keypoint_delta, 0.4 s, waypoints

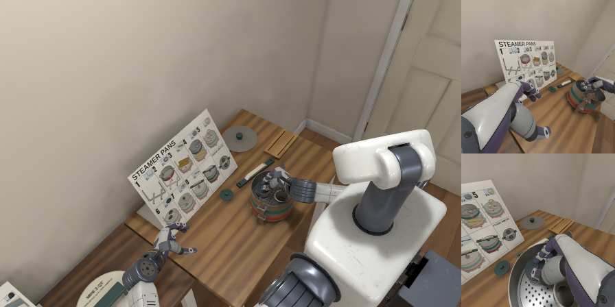R 98 1115 797, -64 76 12, 17 0 98, 2, tips 15 33 125, 17 56 126, 6 44 66, -10 42 59, -21 41 53. L -159 1031 531, 70 64 32, 41 0 -91, 65, tips 14 -7 124, 24 -86 125, 6 -86 125, -10 -41 66, -21 -39 60. Base. Camera 1233, -2 76 65, 100 3 0

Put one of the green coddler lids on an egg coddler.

R500506500500500503499500495t501505499i500495499m500500500r500500500l500500500 L500500500502500496498500504t500500500i500499500m500499500r500500499l500500500 B500500500
